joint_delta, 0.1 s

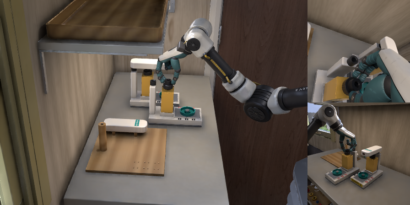R joints 47 35 92 23 -100 15, 565 -466 165, 0 -1 -100, 94 -33 0, 24, tips 13 26 124, 23 65 125, 6 65 125, -9 41 59, -22 39 53. Torso joints 296. Base. Camera 407 745 715, 15 -87 -47, -98 -18 2

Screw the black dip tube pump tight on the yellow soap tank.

R520571447747531264502t501500500i500502501m500502500r499499502l500500502 B500500500
